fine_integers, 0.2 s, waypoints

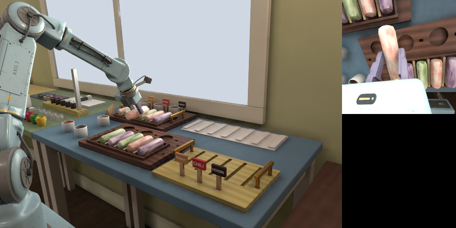R 624 166 114, 48 3 -88, 5 -100 0, 32. Base. Camera -89 -628 415, 72 63 -29, 65 -76 -5
62370,16595,11407,-30292,-740,-7702,3218,0,0,0

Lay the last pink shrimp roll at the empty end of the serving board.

53778,21330,10069,-30457,-922,-7656,3188,1,-38,0
